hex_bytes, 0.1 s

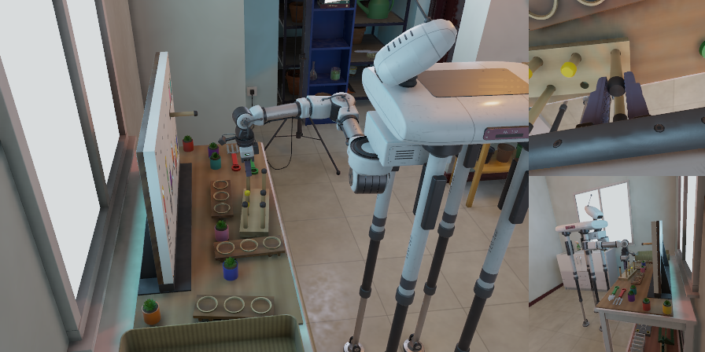R -57 981 1519, 7 100 1, -12 0 99, 19. Base. Camera 1116, 0 55 83, 100 0 0

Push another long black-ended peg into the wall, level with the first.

7FC80779C7F782A800FFC800800800
